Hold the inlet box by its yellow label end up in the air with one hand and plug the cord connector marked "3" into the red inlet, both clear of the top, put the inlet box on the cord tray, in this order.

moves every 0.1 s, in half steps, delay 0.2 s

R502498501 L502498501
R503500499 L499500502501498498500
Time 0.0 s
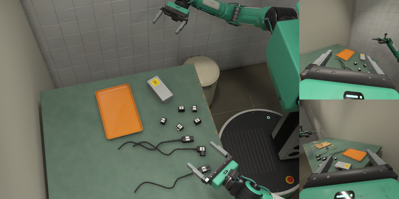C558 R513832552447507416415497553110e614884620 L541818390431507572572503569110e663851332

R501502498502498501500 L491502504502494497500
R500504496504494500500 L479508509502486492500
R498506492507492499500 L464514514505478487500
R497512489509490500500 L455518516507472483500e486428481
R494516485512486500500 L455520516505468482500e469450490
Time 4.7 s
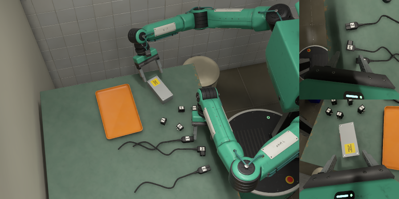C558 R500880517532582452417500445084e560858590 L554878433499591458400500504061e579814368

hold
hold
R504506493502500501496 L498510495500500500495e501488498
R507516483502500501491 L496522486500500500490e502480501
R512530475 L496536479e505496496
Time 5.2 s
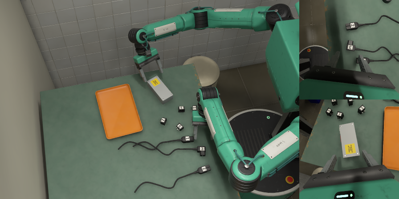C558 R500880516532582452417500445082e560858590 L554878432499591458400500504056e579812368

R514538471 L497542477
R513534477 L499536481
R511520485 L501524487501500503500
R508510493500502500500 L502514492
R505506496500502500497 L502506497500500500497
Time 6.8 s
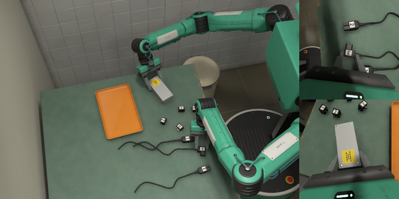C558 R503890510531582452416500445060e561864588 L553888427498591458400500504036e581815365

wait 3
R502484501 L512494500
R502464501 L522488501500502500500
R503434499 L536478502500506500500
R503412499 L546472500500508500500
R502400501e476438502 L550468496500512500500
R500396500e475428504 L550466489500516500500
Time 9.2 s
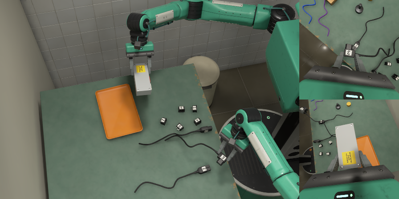C558 R485827481499584445401493491060e545821570 L570855402469591472433500574036e627802333

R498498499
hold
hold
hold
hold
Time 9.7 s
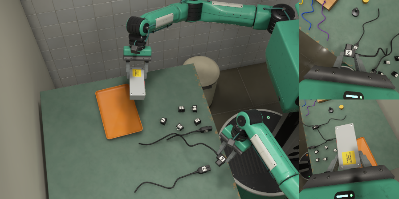C558 R483826478495584445400492496060e545820569 L569854401467591473435500576036e628802333

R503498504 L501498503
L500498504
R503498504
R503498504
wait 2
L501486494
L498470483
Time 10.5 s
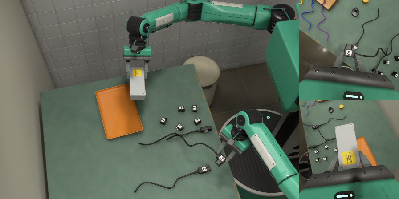C558 R483827479495584445400492496060e545820569 L569854401467591473435500576036e628802333

L491450472502498501500
L483436470
L467424481500502500500
L450420499498508499500
L436426528497516501500e448454528
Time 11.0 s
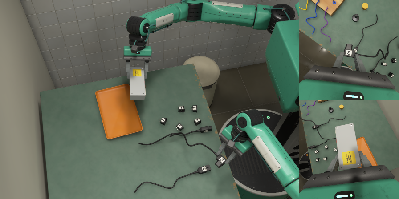C558 R483827479495584445400492496060e545821569 L566843395468591473435499576036e632800332

L430438555498522503500
L433456579499524506500
L438474594500524509500
L443488601499526511500e420472554
L448494606499526511500e422474557
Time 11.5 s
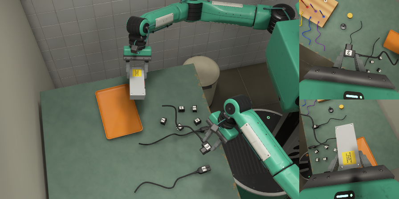C558 R483827479495584445400492496060e545820569 L548827407462590478449499586036e615789342

L453498609499524511500e423480560
L453500609500524512500e425488564
L453500609500526512500e429494566
L453500609499526511500e432494568
L454502607499526511500e437494572
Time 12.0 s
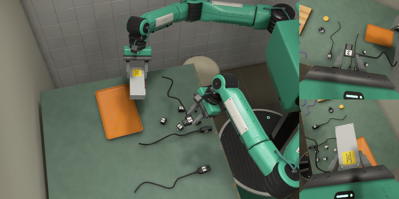C558 R483827479495584445400492496060e545820569 L533826438449585488472497596036e595783359

L452502606499524511500
L447500599499522511500
L441498586500520512500
L431496562501516507500
L428494538500510504500
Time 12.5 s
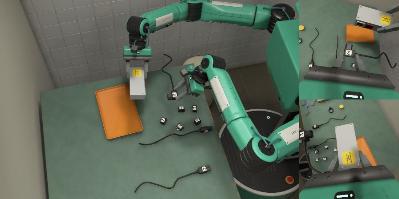C558 R483827479495584445400492496060e545820569 L520827462441581497491497600036e580783378

L441494515
L460496503501502503500
L480496495
hold
hold
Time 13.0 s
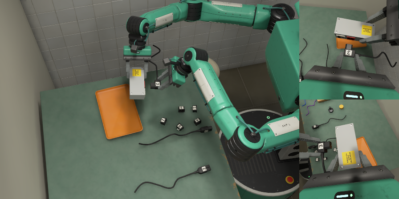C558 R482827479495584445400492496060e545820569 L505826470439579501498497600036e575785384

hold
hold
hold
R504496497
L504498497
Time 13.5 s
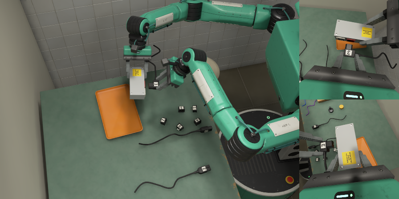C558 R482827479495584445400492496060e545820569 L505826470439579501498497600036e575785384

hold
hold
hold
L494498503502498497500
L483498506503498495500e491502516
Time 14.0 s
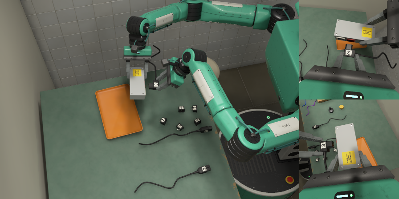C558 R483827479495584445400492496060e545820569 L505826469439579501498497600036e576785384

R503498499 L481498505e493498517
L485498503e493504512
L491496500500500500500
L494496499
L497496498
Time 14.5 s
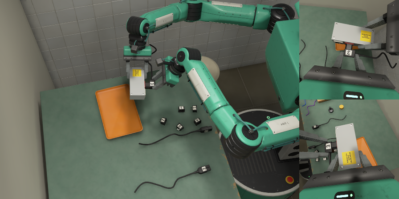C558 R482827479495584445400492497060e545820569 L500826470441581501497496600036e574785387

L500498500
hold
hold
R505498498500496500500 L498498499
R508498498501492498500 L493496501
R511498497499490497500 L487496499501500503500
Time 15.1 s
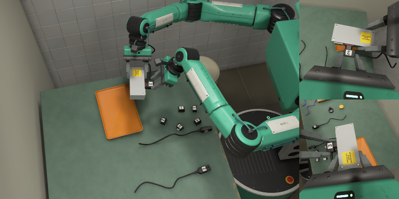C558 R483827479495584445400492496060e545820569 L500826470441581501497496600036e574785387

R515498497499488497500 L483496497
R517498498500486496500 L483496497502500505500
R523498497503482495500 L480496498501500507500
R524498495503480495500 L475496495
R525498496500480496500 L473496494
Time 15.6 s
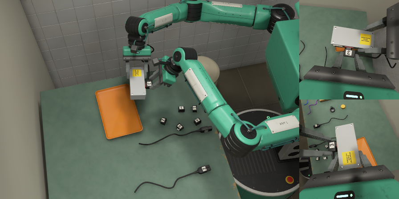C558 R483827479498584445401493492060e544820568 L498826471442581502497496600036e573786388

R525500496500482496500 L474496493500500509500
R527500497501480494500 L479498493
R528498495
R526498494502484497500
R522496494501490498500 L486498492499500506500
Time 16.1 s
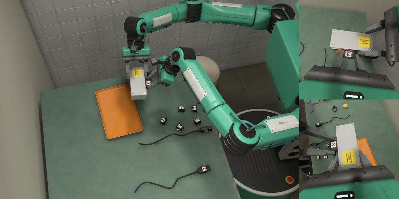C558 R483827479501584445401494488060e544820567 L496825471441581502497496600036e573786389

R514496496500498500500 L492498493498500503500
R508496498499504502500 L500498496499500502500
R501496498499510502500 L505500498500498500500
R496496500499512502500 L510500499501498498500
R492494502498514503500 L512500500
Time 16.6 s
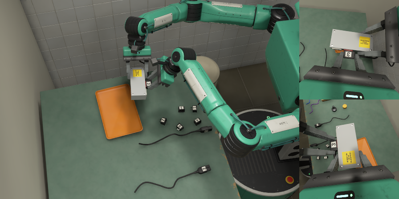C558 R483827478498584445401493493060e545820568 L496825470441580501497496600036e573786388

L512500502
hold
hold
L512500502500500496500
hold
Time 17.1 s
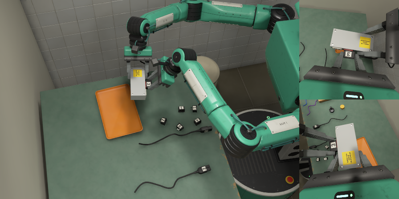C558 R483827478496584445400492495060e545820569 L496825470440580501497496600036e573786388

R495496502499506502500 L503498502
R496496503499504502500 L497498501499500497510
L498498499499500497508
R503496499 L501496498
L511486497
L523474497
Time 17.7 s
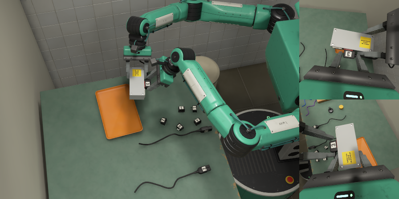C558 R482827479494583445400491497060e545820570 L495825470441581501497496600044e573786388

L544460495500498500500
R503498499 L566458493501498498500
R496508500498502499500 L580490483500496496500e522484469
R485522498499506497500 L588536474499494493497e521502459
R468544496498514495500 L588564469500492491500e516516459
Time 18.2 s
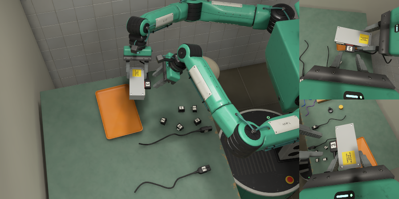C558 R482827479494583445400491497060e545821569 L506818469442582501496496600044e578781383

R453564494497520494500 L586572470499492490500
R443578496497524494500 L586574470499492490500
R442582497495526493500 L587574471499492490500
R449586497497524494500 L587574471500492491500
R460586498498518495500 L587572471500492491497
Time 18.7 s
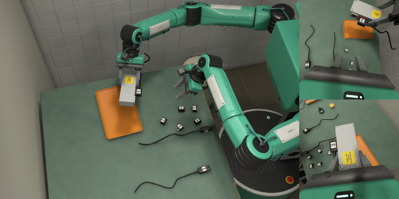C558 R471843478491583445401498513060e544827564 L528835461448585496489497599041e582786373

R474586497497512496500 L586574470499492490500e510528474
R487584499498508499500 L585574472499492490500e508526477
R495582502 L582576477499494493500
R497576501500502500500 L575578480499494493500
R500576500 L564582488499494493500
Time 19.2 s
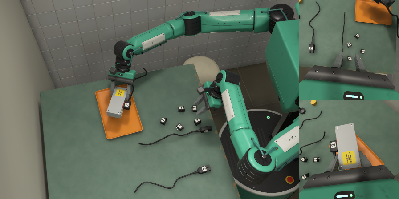C558 R462867477487582445403502526060e545837561 L550855453455589493481498598038e584794365

R502570501 L551580494e486544504
R503554502 L534562501
R503534502 L519540504
R503514502 L509518505
hold
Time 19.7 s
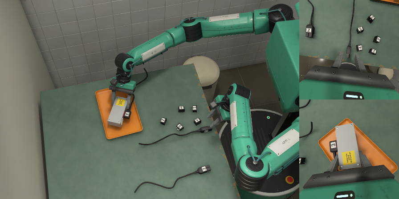C558 R461885477487582445404502526060e547845559 L563875451458590491478499598038e581804366

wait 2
R502496501
hold
L500498500
hold
L502498501
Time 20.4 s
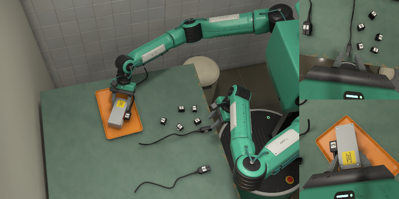C558 R461886477487582445404502526060e547845559 L563876451458591491478499598038e581805366

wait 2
R502498501
R503504499
R504508500
R503508502
R503508502
R503496502500500500500
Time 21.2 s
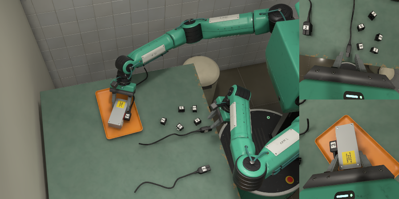C558 R462888477487582445404502526060e547846559 L563876451458591491478499598038e581805366

hold
hold
hold
hold
hold
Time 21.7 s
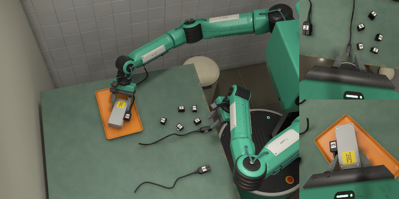C558 R462888477487582445404502526060e547846559 L563876451458591491478499598038e581805366

R502498501500500500511
R499498502
R498496503501500498500
R502488508
R505474516
R508452530
R511432538500500500509
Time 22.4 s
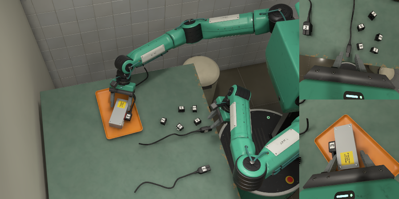C558 R461886479487583445404503526071e547845560 L563876451458591491478499598038e581805366

R512418541
R512410536500500500509
R511408534
R509414528
R507434520
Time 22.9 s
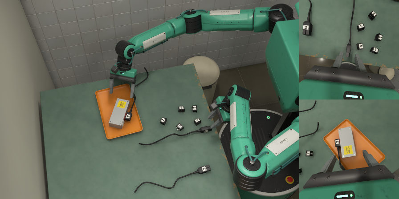C558 R464865489487583445404502527088e547837571 L563876451458591491478499598038e581805366

R504458514
R503482506
R503492502500500500503
hold
hold
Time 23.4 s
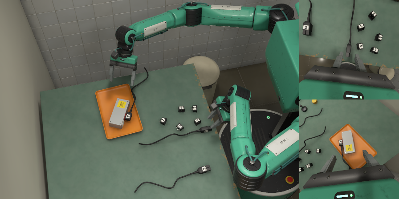C558 R464855492487583445404503526091e547832573 L563876451458591491478499598038e581805366

hold
hold
L500504500500500496497
L497510498502500492500
L490522497503500486500
L487532495505500480497
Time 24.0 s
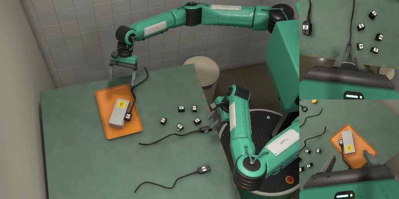C558 R464855492487583445404503526091e547832573 L563878451462592492478499598035e581805366

L485540494505500480500
L487540495503500486500
L490532497
R502498501 L494520499499500497500
L500512500
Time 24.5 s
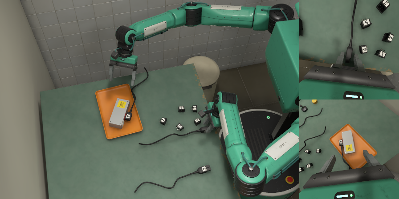C558 R464855492487583445404503526091e546832573 L559887450474596495478500598032e582812363

L500506500
hold
hold
L502498501500500500468
hold
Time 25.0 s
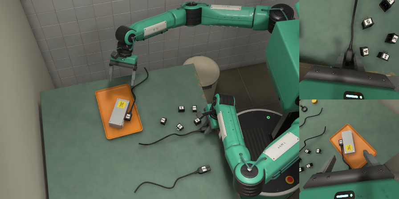C558 R464855492487583445404503526091e546832573 L558889449475597494478500598031e582813364

hold
hold
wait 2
L499486497502500501500e505486496
L494472494503500502500
L484464489514502503500
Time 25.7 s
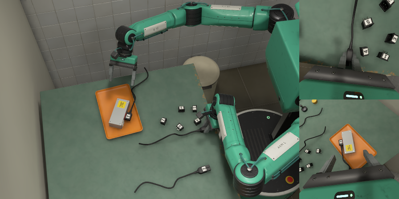C558 R464855492487583445404503526091e546832573 L558888449475597495478500598018e582812364

L474468485526504503500
L467480481534504505500
L464492482537506507500
L465500485537506507500
L467500486538506505500
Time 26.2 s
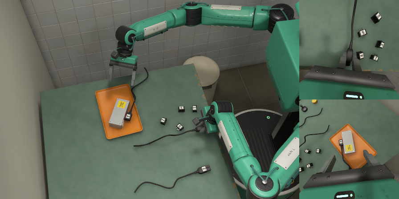C558 R464855492487583445404503526091e547832573 L551882446472594518482477596018e595814350

L467502486540506506500
L467504486540506506500
L469512485537506507500e543528476
L471516486534506505500
L476518489525504505500
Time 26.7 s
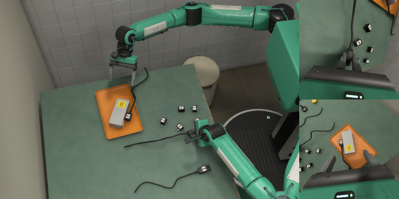C558 R464855492487583445404502526091e547832573 L541883442469581550489444582018e611823339

L485518494516502504500
L495510497508500502500
hold
hold
hold
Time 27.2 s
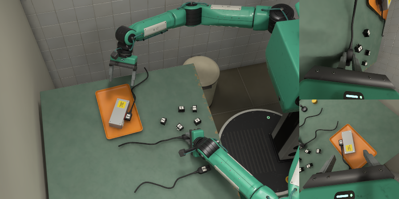C558 R464855491487583445404503526091e546832573 L537887439468572562492433574018e614827337

hold
hold
L503500504
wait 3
L502500501
L502502501
L502506501
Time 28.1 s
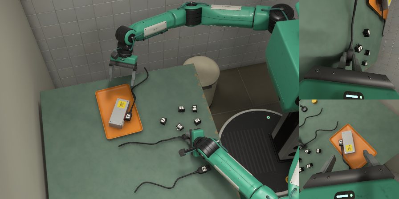C558 R464855492487583445404503526091e546832573 L537887440468572561492434574018e614827338

L502508501
L502498501
hold
hold
hold
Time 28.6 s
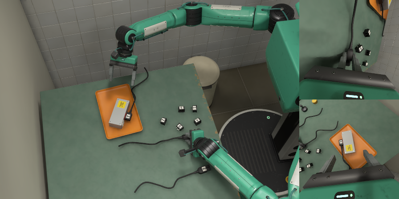C558 R464855492487583445404502526091e546832573 L537888440468572561492434574018e614828338

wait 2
L503498502500500500510
L502496505
L503494504
L506488494
L511476485500500500503
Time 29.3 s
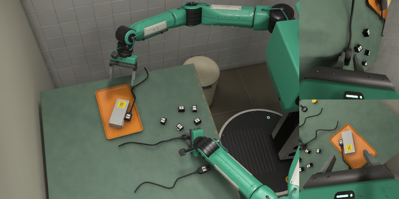C558 R464855492487583445404502526091e547832573 L537887440468572561492433574028e614827338

L515460474496500503500
L519446467491498504509
L517436461482496508500
L513428461473496512509
L510426462467496514500
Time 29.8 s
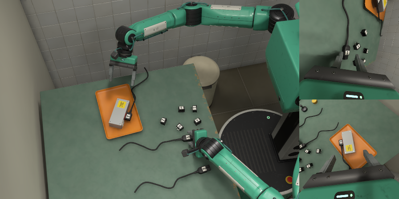C558 R464855492487583445404502526091e547832573 L541876433465575556493438579040e622822334

L508426465464496514508e505454498
L508430465465496513500
L508434470470496513503
L505450478478496511500
L505468487485498506500
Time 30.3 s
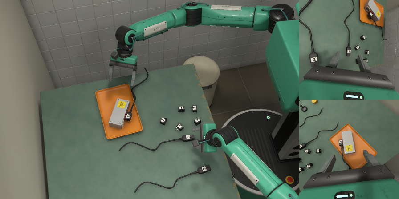C558 R464855492487583445404503526091e546832573 L543860424454583533496461592060e625812333

L503486495492500502500
L503494499497500501500
L502498501
hold
hold
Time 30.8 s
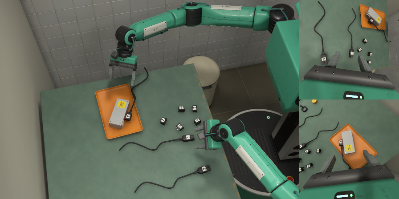C558 R464855492487583445404503526091e546832573 L543854421451583524496470595060e625810333

hold
hold
hold
hold
hold
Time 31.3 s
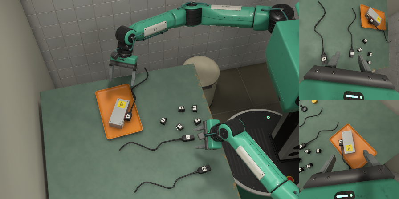C558 R464855492487583445404503526091e546832573 L543854421451583524496470595060e625810333

hold
hold
hold
hold
hold
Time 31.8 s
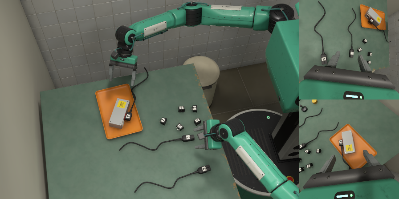C558 R464855492487583445404503526091e546832573 L543854421451583524496470595060e625810333

done
